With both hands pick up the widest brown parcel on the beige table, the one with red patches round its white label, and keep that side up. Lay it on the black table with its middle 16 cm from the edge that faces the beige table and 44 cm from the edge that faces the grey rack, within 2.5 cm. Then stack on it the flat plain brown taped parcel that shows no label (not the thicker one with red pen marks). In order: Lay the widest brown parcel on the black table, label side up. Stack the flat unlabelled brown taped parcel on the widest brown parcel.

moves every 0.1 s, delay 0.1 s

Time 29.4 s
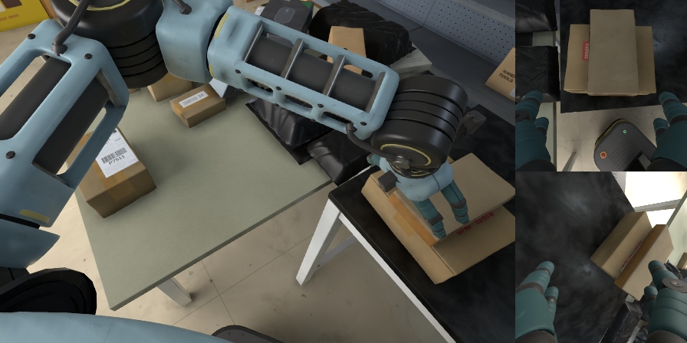C555 R640601290451586517419448528112t518434631i519566631m481566631r481434631e624551217 L562595310545587522543500410112t519576625i519424625m481424625r481576625e465536321

hold
hold
hold
hold
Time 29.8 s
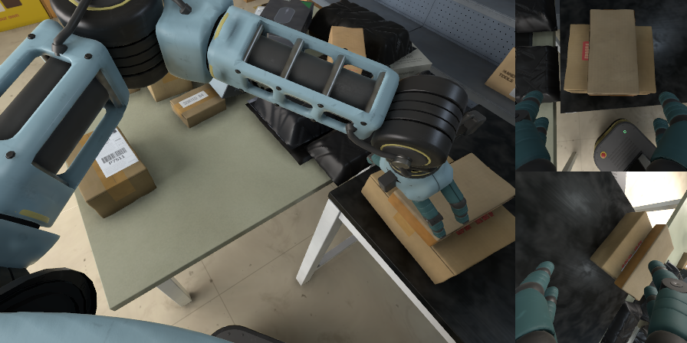C555 R640601290451586517419448528112t518434631i519566631m481566631r481434631e624551217 L562595310545587522543500410112t519576625i519424625m481424625r481576625e465536321

hold
hold
hold
hold
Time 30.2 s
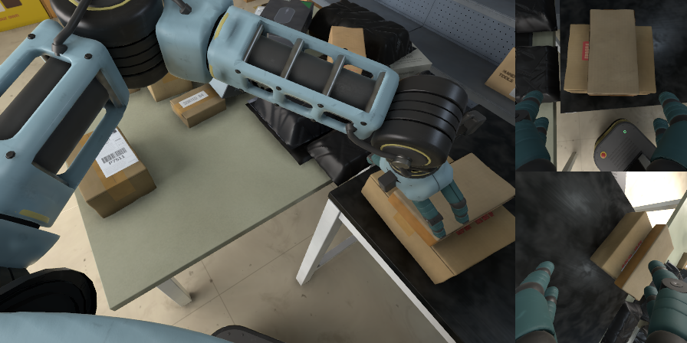C555 R640601290451586517419448528112t518434631i519566631m481566631r481434631e624551217 L562595310545587522543500410112t519576625i519424625m481424625r481576625e465536321

done
